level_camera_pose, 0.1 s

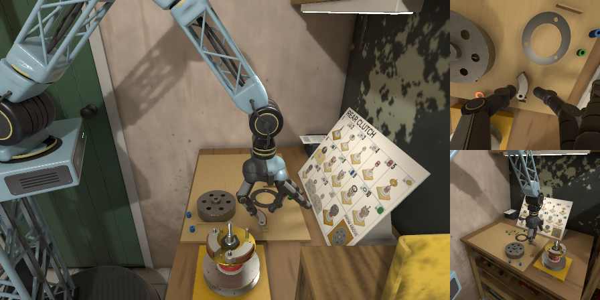R 92 514 622, 1 100 0, 99 -1 16, 33, tips 0 -30 176, 30 125 157, 0 27 178, -30 123 159. Camera 570, -2 46 89, 100 4 0
R523628406501600500599499516033t500500500i500500500m500500500r500500500

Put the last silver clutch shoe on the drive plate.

R523629405501600500599499516034i500501500r500502498
